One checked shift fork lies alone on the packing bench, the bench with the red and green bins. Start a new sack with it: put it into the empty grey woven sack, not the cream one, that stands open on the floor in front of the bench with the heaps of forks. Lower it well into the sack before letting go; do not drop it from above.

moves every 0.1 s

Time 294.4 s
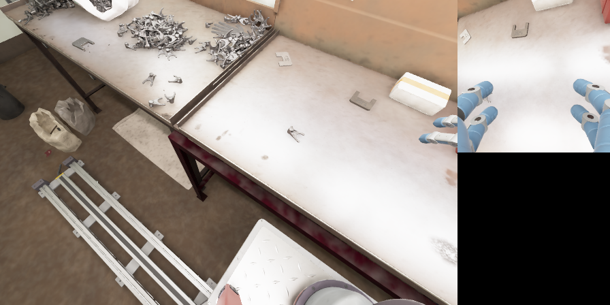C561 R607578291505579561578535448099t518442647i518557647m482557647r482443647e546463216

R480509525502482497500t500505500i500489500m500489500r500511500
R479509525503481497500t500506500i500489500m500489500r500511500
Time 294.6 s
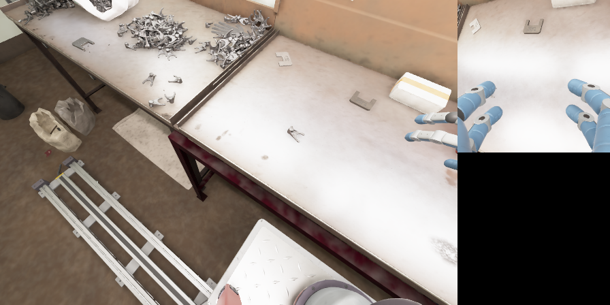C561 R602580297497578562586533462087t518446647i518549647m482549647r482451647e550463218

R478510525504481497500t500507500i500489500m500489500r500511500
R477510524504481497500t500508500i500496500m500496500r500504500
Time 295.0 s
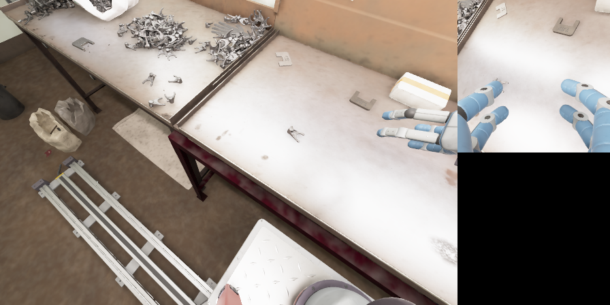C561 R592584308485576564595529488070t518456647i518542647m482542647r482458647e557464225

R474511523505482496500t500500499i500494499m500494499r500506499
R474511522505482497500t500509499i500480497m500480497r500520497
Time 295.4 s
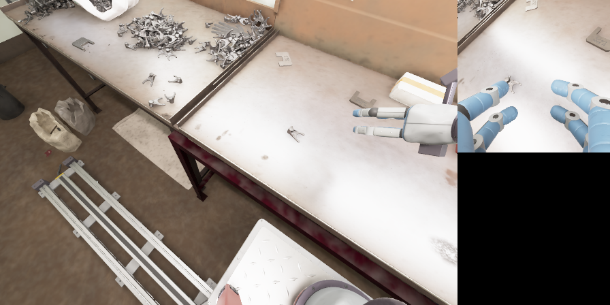C561 R582588316474573563596525511051t518462646i518529646m482529646r482471646e563466234

R471514521507483496500t500499500i500510501m500510501r500490501
R470515520507483496500
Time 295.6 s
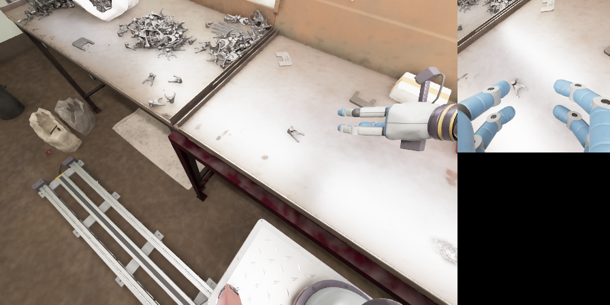C561 R575592321468571563594520527056t518463646i518535646m482535646r482465646e565467239

R468516519507483496500
R467517519507483496500
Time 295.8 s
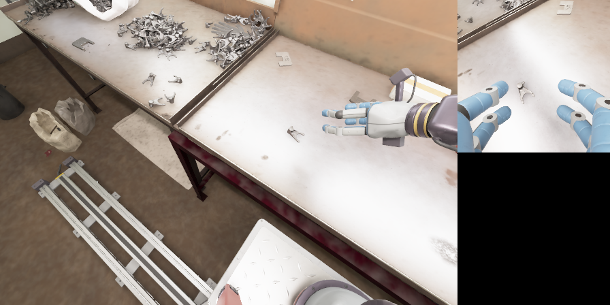C561 R568595325462569562591515539061t518461646i518539647m482539647r482461647e567469245

R467520518507483495500i500501500m500501500r500499500
R468521517507484495500
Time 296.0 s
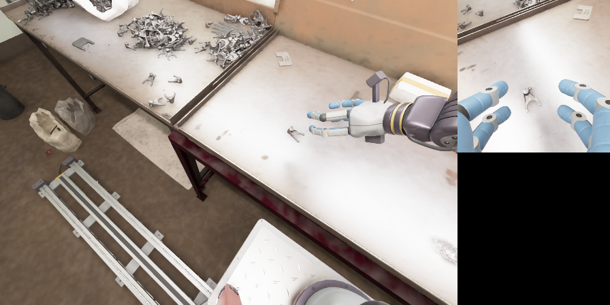C561 R563598328459568561587511547062t518461646i518539647m482539647r482461647e568472252

R470522515507486496500
R474521512506489496500
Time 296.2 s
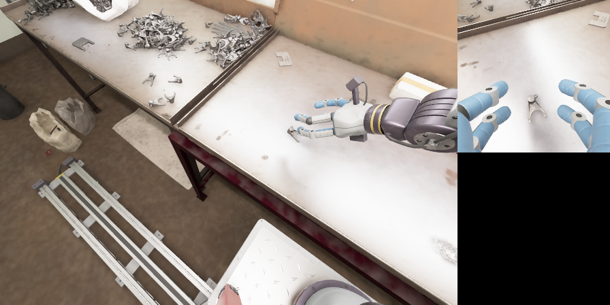C561 R555604332454566559581504558062t518461646i518539647m482539647r482461647e568475259

R480521509504492497500
R486517506503495498500
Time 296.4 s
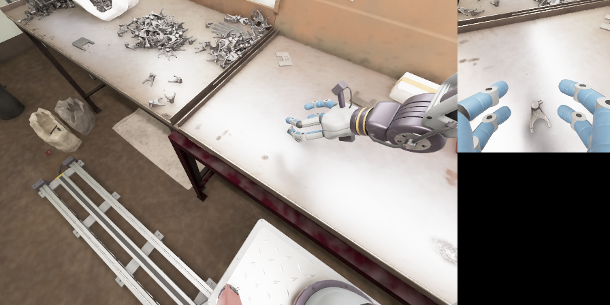C561 R551608334452566558578501562062t518461646i518539647m482539647r482461647e568477265

R492514504
R496508502
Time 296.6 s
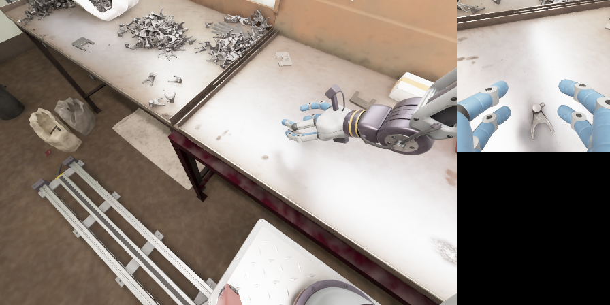C561 R550610334452565559578500563062t518461646i518539647m482539647r482461647e569479269

hold
hold
R500500501
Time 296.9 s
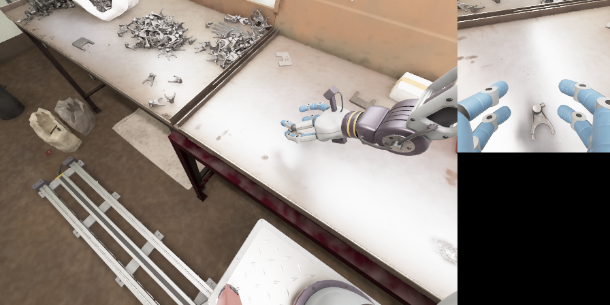C561 R550611335452565559578500563062t518461646i518539647m482539647r482461647e569480270

R499503503500499500500t500504500i500496500m500496500r500504500
R499508505t500507500i500493500m500493500r500507500
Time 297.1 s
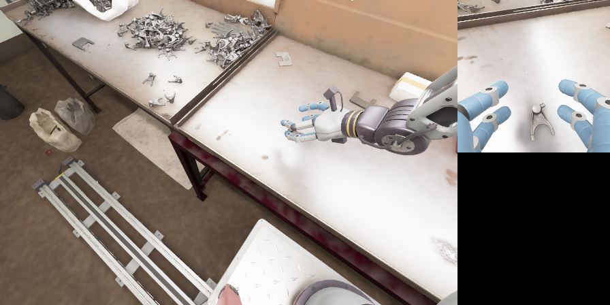C561 R550611335452565559577500563061t518462646i518539647m482539647r482462647e569480270

R498513507t500510500i500490500m500490500r500510500
R498516507t500503500i500495500m500495500r500505500
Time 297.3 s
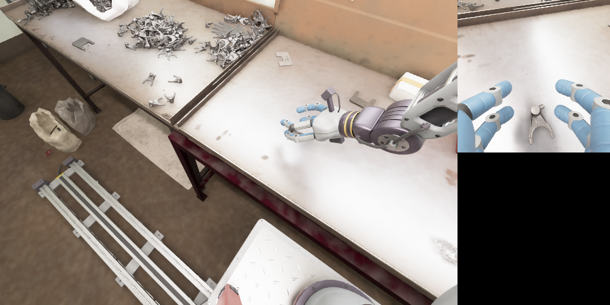C561 R549614336452565558577500564050t518467646i518533647m482533647r482467647e570482273

R498516504t500511497i500484496m500484496r500516496
R500513501t500502500i500498500m500498500r500502500
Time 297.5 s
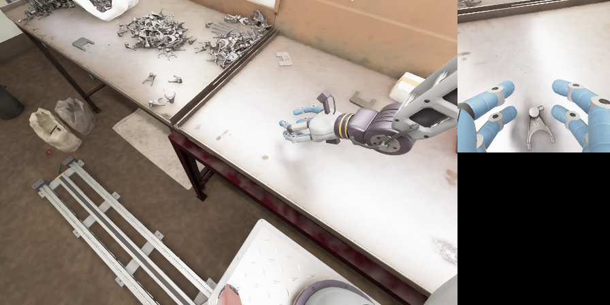C561 R549617337452565558577500564042t518470646i518529646m482529646r482471646e571485277

R500509500i500498500m500498500r500502500
R500506500t500508499i500489498m500489498r500511498
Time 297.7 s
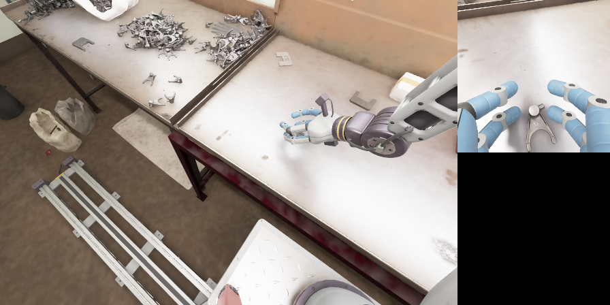C561 R549619337452565558577500564035t518474645i518525645m482525645r482475645e571487279

R500503500t500500501i500501501m500501501r500499501
hold
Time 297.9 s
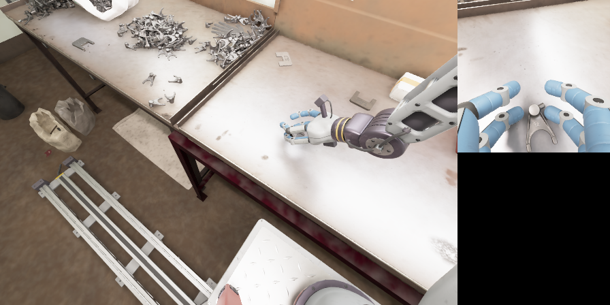C561 R549620337452565558577500564029t518477645i518521645m482521645r482479645e571487279

hold
hold
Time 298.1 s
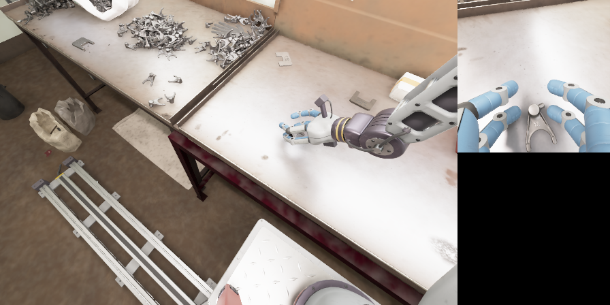C561 R549620337452565558577500564036t518473647i518526647m482526647r482474647e571487279

Rt500510500i500492500m500492500r500508500
Rt500512500i500492501m500487497r500513497
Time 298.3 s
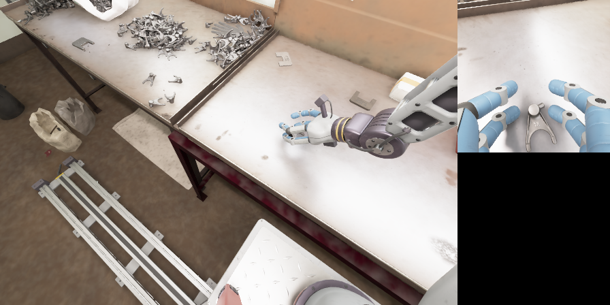C561 R549620338452565558577500564035t518475647i518525647m482525647r482475647e571487279

Ri500492500m500487496r500513496
Ri500493500m500487496r500513496
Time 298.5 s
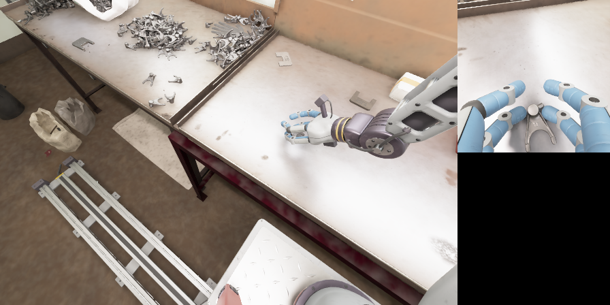C561 R549620338452565558577500564022t518483647i518520647m482518646r482482645e571487279

Rm500488496r500511496
Rm500488496r500512496
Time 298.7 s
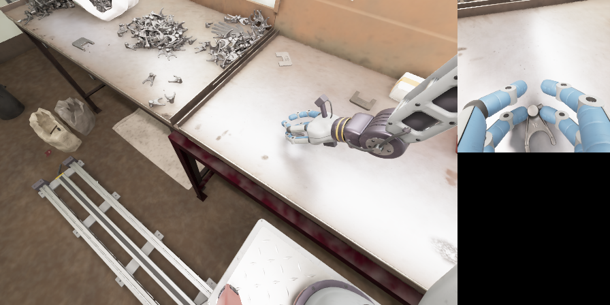C561 R549620338452565558577500564015t518485647i518516647m482515645r482485644e571487279

Rm500488495r500512495
hold
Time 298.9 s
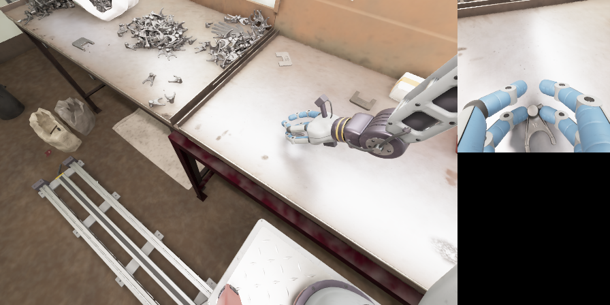C561 R549620337452565558577500564014t518485647i518515647m482515645r482485644e571487279

hold
R500496501
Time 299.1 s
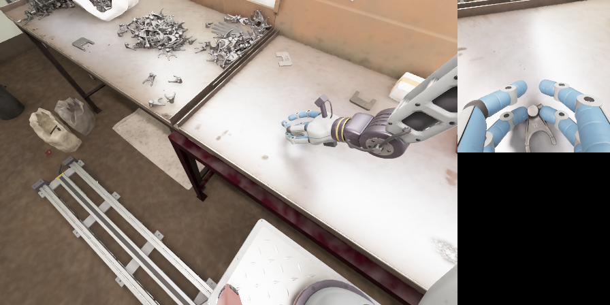C561 R549620337452565558577500564014t518485647i518515647m482515645r482485644e571487279

R500489501
R500479502500501499500
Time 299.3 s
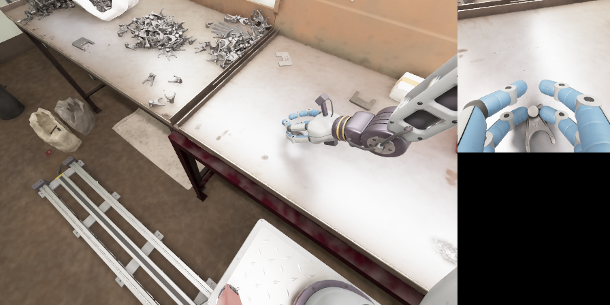C561 R549619338452565558577500564014t518485647i518515647m482515645r482485644e571486278

R500471504500503499500
R501461506500507498500
